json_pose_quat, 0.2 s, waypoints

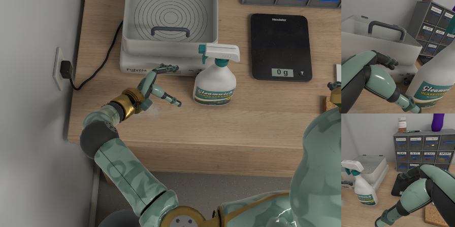R 357 -124 287, 9 75 -66, 99 -13 -1, 81, tips 13 -10 103, 18 89 104, 3 90 105. L 478 200 102, 11 -88 -47, -99 -12 0, 81, tips 13 10 103, 18 -89 104, 3 -89 105. Camera -28 224 1155, 38 -1 -93, 4 -100 3
{"right": {"position": [0.357, -0.124, 0.287], "rotation": [0.275, -0.686, -0.598, -0.309], "gripper": 0.081, "thumb": [0.013, -0.010, 0.103], "index": [0.018, 0.089, 0.104], "middle": [0.003, 0.090, 0.105]}, "left": {"position": [0.478, 0.200, 0.102], "rotation": [0.343, 0.642, -0.567, 0.386], "gripper": 0.081, "thumb": [0.013, 0.010, 0.103], "index": [0.018, -0.089, 0.104], "middle": [0.003, -0.089, 0.105]}}

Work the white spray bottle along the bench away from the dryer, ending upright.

{"left": {"position": [0.479, 0.194, 0.100]}}
